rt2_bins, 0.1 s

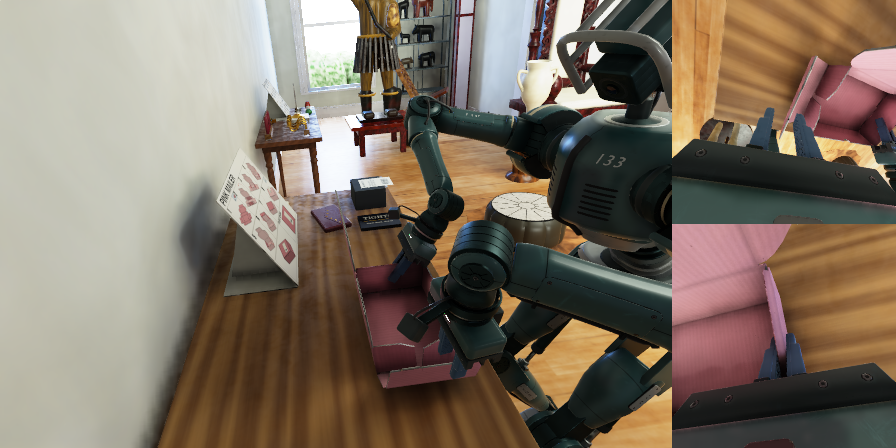R 493 -80 831, 58 -4 -82, -7 -100 0, 8. L 510 276 936, 1 -21 -98, 7 -98 21, 28. Base. Camera 702 646 1379, -10 -88 -47, -98 16 -8

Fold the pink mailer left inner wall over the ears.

0 128 128 128 128 128 128 244 129 138 116 117 128 120 157 128 128 128
